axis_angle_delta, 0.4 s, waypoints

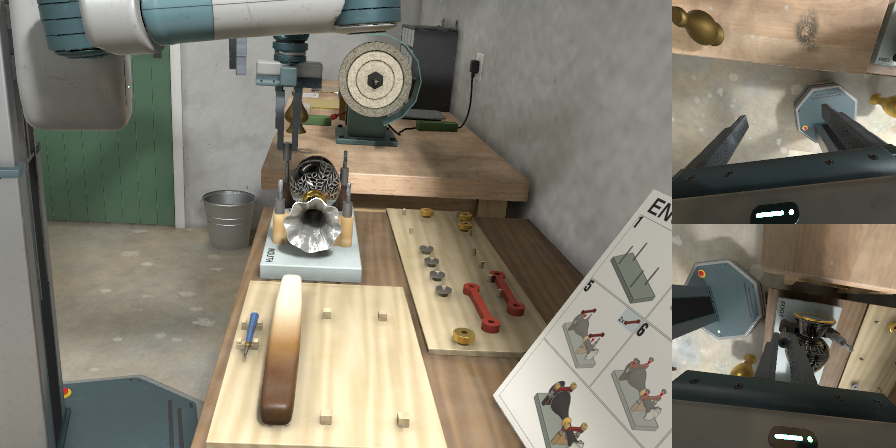R 436 -50 964, 0 0 -100, 97 -25 0, 18. L 380 332 1078, 0 0 -100, 0 -100 0, 128. Base. Camera 180 -1302 1237, 27 91 -33, 96 -26 5

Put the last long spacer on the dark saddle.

right position: 0.1 0.0 -4.5; rotation: 0.68 -0.71 -0.18 0.1; gripper: 1.5
left position: 0.0 0.0 0.0
base: 0.0 0.0 0.0
